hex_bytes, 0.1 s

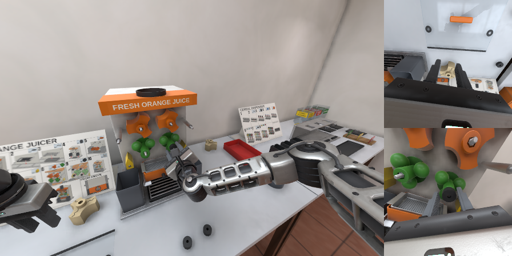R -79 303 447, -42 -1 91, 75 -57 34, 42. L -368 348 187, -2 99 15, -97 2 -24, 36. Base. Camera 542, 0 42 91, 100 0 0

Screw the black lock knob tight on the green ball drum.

7FD7FF7F780E7FC57E9EA800800800800800800ACC800800800
